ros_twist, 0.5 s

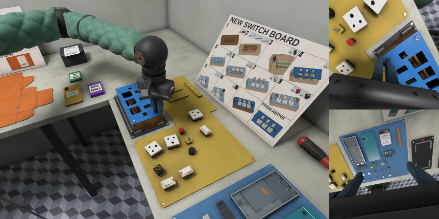R 703 -314 233, 0 0 -100, 0 -100 0, 110. L 618 205 60, 0 0 -100, -62 79 0, 8. Base. Camera 459 -242 489, 28 69 -67, 90 -42 -6

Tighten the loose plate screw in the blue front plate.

right_twist: {linear: {x: 0.000, y: 0.000, z: 0.000}, angular: {x: 0.00, y: 0.00, z: 0.00}}
right_gripper: {position: 0.110}
left_twist: {linear: {x: 0.001, y: -0.001, z: 0.000}, angular: {x: 0.00, y: -0.01, z: -2.02}}
left_gripper: {position: 0.000}
cmd_vel: {linear: {x: 0.000, y: 0.000}, angular: {z: 0.000}}
